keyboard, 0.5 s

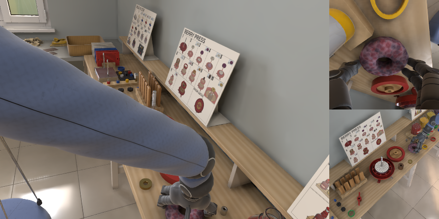R 118 634 489, 5 90 43, -97 -5 23, 113, tips 0 -71 177, 15 68 178, -15 60 178. Base. Camera 1452, 4 50 86, 100 -8 0

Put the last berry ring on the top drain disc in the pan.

> a3 r49 w9 q1 x15
